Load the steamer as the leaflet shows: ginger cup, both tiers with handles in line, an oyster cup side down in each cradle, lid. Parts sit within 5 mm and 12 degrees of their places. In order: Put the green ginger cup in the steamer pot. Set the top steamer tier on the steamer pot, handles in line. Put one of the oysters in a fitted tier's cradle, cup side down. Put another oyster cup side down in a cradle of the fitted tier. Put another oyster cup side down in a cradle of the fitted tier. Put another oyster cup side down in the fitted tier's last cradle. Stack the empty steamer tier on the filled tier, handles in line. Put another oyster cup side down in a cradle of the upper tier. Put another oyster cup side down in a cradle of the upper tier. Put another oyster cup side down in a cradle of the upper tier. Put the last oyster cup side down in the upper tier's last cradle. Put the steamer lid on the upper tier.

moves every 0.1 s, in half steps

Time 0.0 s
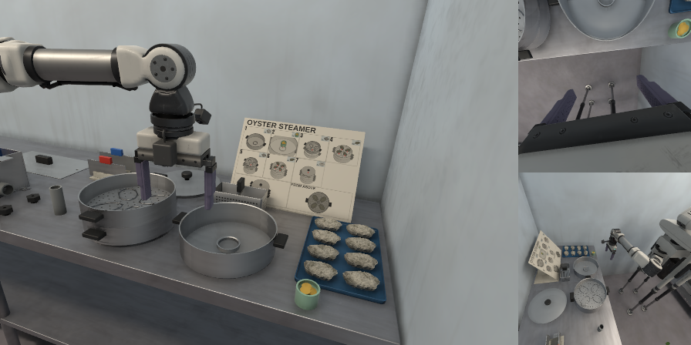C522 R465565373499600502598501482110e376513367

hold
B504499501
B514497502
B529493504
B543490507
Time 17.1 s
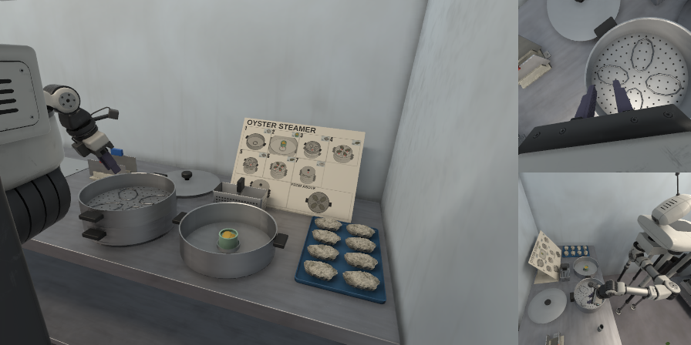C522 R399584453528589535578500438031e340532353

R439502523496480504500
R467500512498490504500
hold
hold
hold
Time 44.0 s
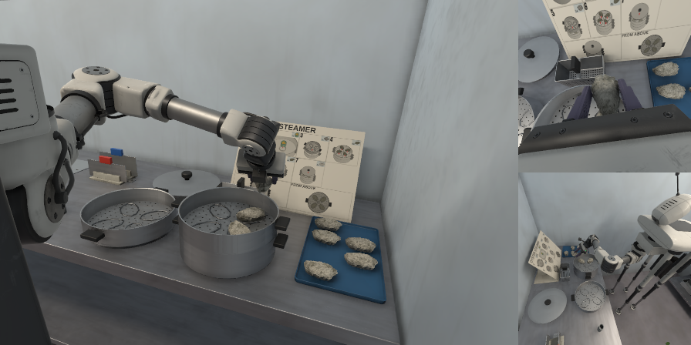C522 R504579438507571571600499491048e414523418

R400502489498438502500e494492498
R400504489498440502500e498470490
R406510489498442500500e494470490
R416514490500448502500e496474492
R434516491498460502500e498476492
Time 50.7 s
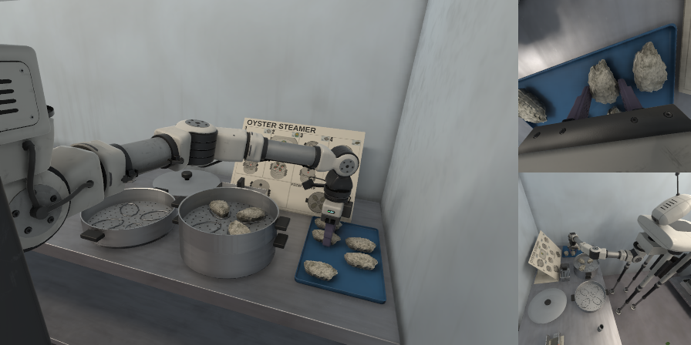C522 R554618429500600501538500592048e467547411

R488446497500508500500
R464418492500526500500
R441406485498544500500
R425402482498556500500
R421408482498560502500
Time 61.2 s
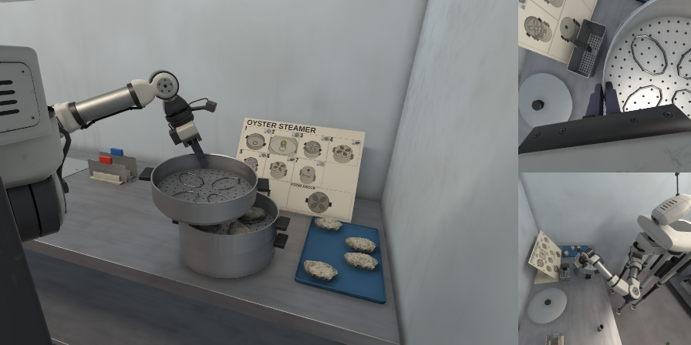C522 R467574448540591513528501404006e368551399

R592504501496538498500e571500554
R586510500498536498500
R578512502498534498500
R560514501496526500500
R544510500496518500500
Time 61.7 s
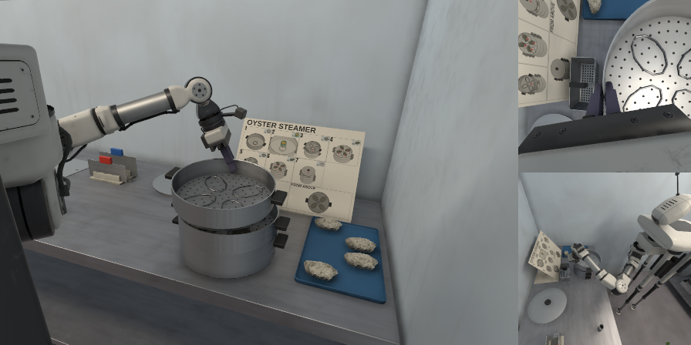C522 R486577448543590501500501400006e384551410

R522506499496510500500
hold
hold
R498496498
hold
hold
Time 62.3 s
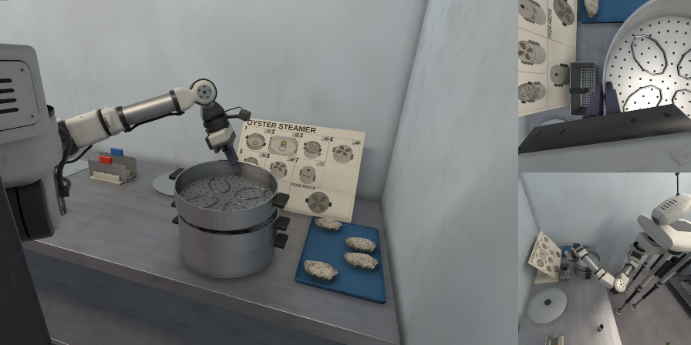C522 R489578448543590499496501400006e387552412

R498506498488496501500
R498516498480490501500
R498526498480490501500
R498528500486492501500
R500526498
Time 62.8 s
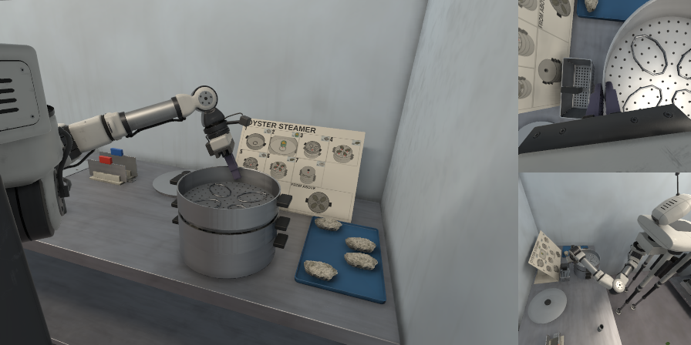C522 R488583448543590493502491400006e388554412

R500524498498500500519
R500516498498500500500
R498506498
hold
hold
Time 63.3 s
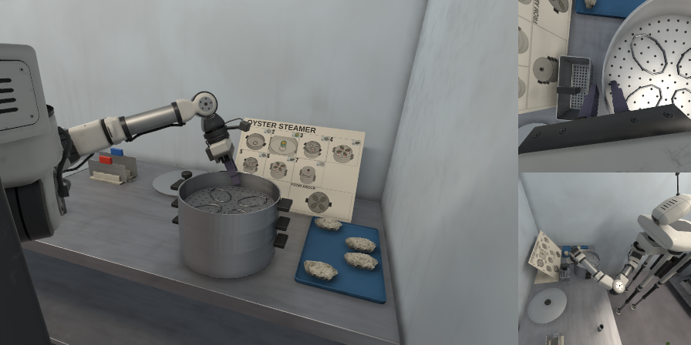C522 R488586448543590493503491400026e387556411

R500502500
hold
hold
hold
R500474500
R500446500
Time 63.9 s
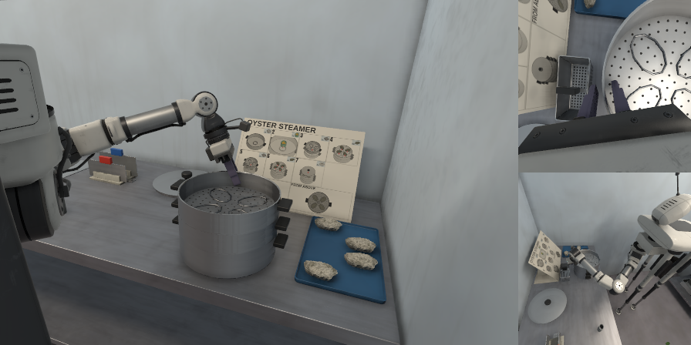C522 R488585448543590492503490401025e388556412

R500414500
R504402504
R519402527502502498500
R534418552502504498532
R550442573502504498500
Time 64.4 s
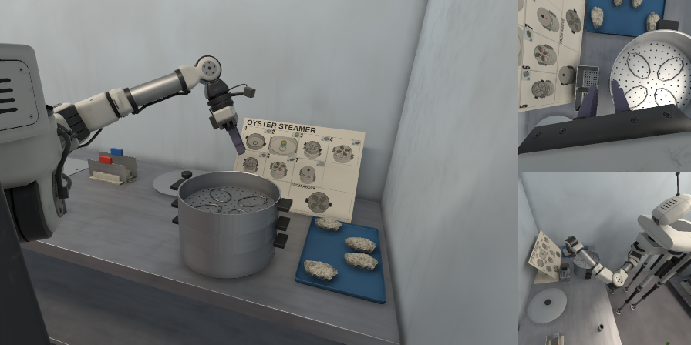C522 R491563453543590492501491400025e395542415

R560464585502504496500
R570482590504506496500
R576492588504506496500
R584498578504506496500
R593504567506508494500
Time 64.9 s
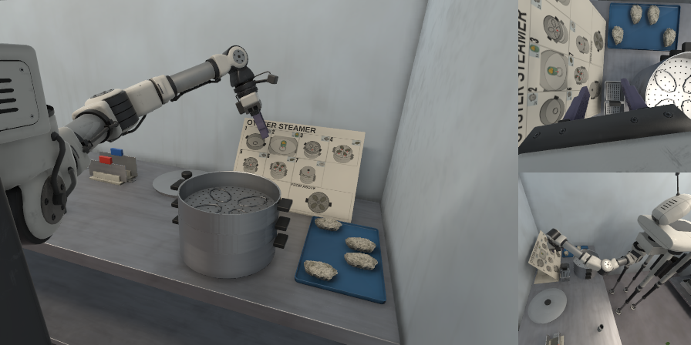C522 R509557474546589491496492400057e422535420

R602512543506508494500
R607520519506508494500
R605536491506508494500
R596550469506508494500
R581566450504508494500
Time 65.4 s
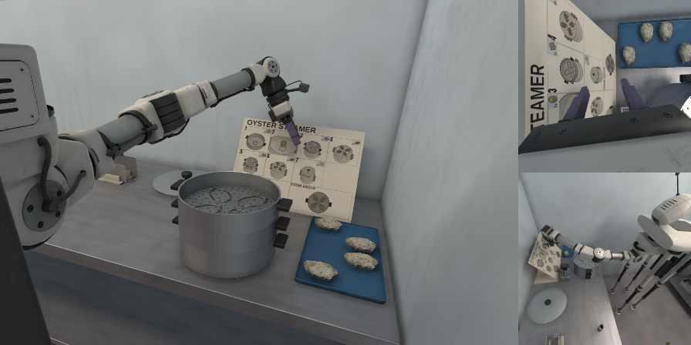C522 R535564477549586491488496401057e447535418

R567574441504506494500
R555580439502504496500
R549582436502504496500
R545584434500504496500
R541586434500504496500
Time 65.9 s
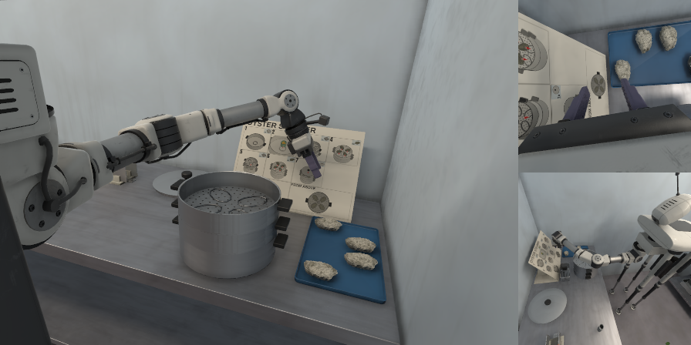C522 R549583461552585490483499401057e444548419

R539584436502504498500e500558496
R535578440502504498500
R528562451500504498500
R520542465500502498500
R511522481
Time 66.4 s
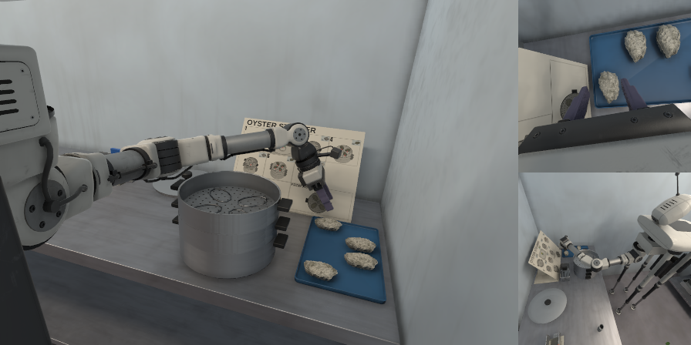C522 R558601448553584490481500402057e445560418

hold
hold
hold
R506518500
R512538501
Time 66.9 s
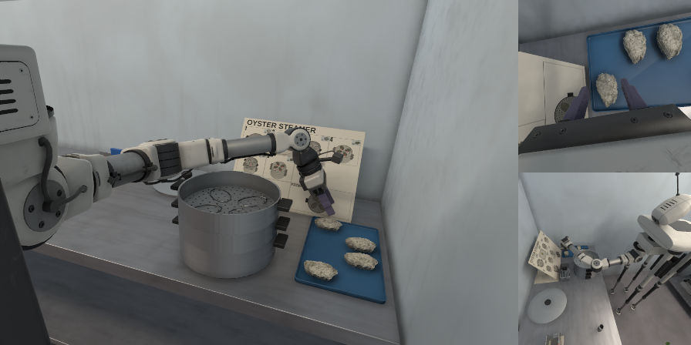C522 R559604447553584490481500402057e445561418

R512552499
R508550500
R504544498
R502534500500500500460
R500520500500502500460
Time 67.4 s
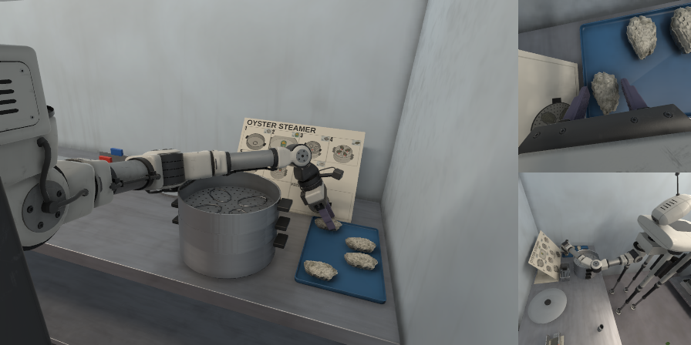C522 R560614447553584489481500402055e447566416

R500510500500500500460
R500506500500500500460
R500506500498500500490
R500506500498500500490
R500506500500500500490
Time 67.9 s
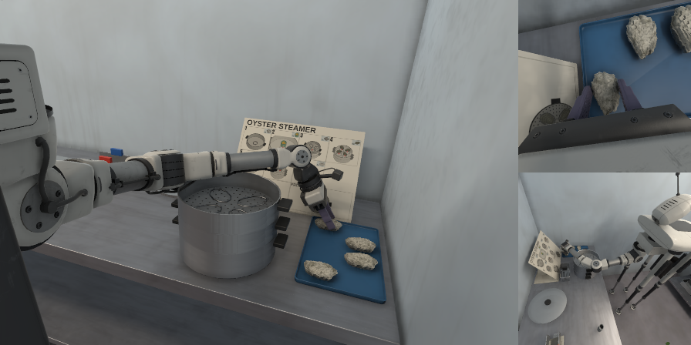C522 R560615447554584489480500402047e447566416

R500502502
hold
R500502502
hold
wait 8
R500502502e498486504
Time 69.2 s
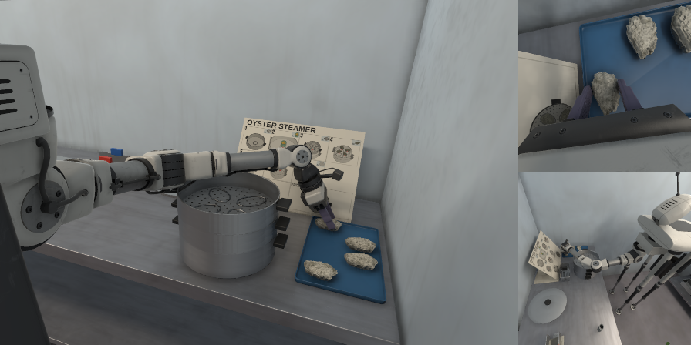C522 R561615447554584489480500402048e448566416

Re498478506
hold
hold
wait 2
R500500500500500500510
hold
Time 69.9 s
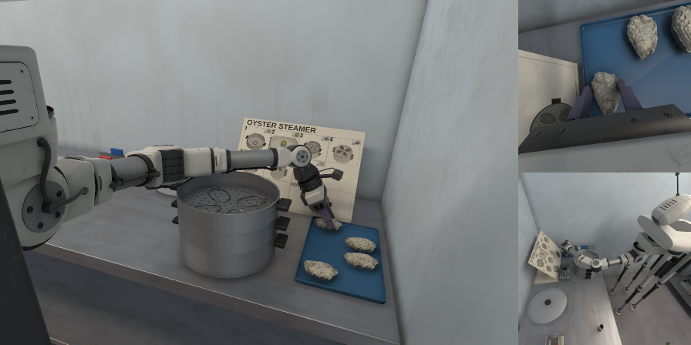C522 R560615447554584489480500402047e447563417

hold
hold
R500498500
R500488500
R500472500
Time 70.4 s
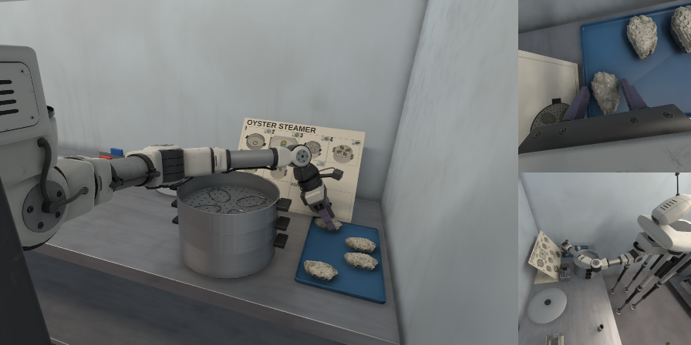C522 R560614447554584489480500402057e447563417

R500454500
R500446500
R500462500
R502484500
hold
